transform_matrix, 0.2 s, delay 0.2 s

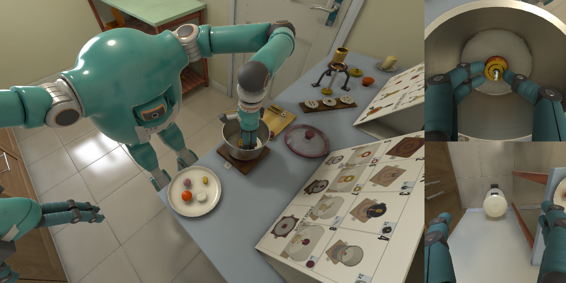R 426 -369 1053, 0 0 -100, 0 100 0, 126, tips 0 -75 146, 12 74 147, -12 74 147. L 462 131 929, 1 0 -100, -79 61 -1, 25, tips 0 19 143, 12 -23 146, -12 -23 146. Base. Camera 683 -197 1422, -47 40 -79, 69 72 -5
right matrix: -1.000 0.000 -0.002 0.426 0.000 1.000 0.004 -0.369 0.002 0.004 -1.000 1.053; gripper: 0.126; thumb: 0.000 -0.075 0.146; index: 0.012 0.074 0.147; middle: -0.012 0.074 0.147
left matrix: -0.614 -0.789 0.009 0.462 -0.789 0.614 -0.003 0.131 -0.003 -0.009 -1.000 0.929; gripper: 0.025; thumb: 0.000 0.019 0.143; index: 0.012 -0.023 0.146; middle: -0.012 -0.023 0.146
base: 0.000 0.000 0.000

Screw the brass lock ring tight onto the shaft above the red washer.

right matrix: -1.000 0.000 -0.002 0.426 0.000 1.000 0.004 -0.368 0.002 0.004 -1.000 1.053
left matrix: -0.618 -0.786 0.006 0.461 -0.786 0.618 -0.003 0.131 -0.001 -0.006 -1.000 0.926; gripper: 0.046; thumb: 0.000 0.037 0.147; index: 0.012 -0.026 0.147; middle: -0.012 -0.028 0.146
